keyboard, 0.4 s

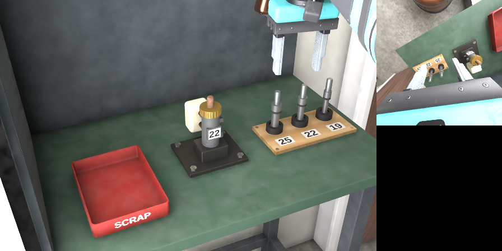R 188 382 746, 0 100 0, -99 0 -15, 64. Camera 1453, -2 56 83, 100 3 0

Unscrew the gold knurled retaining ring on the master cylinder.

> a79 f30 w28 e8
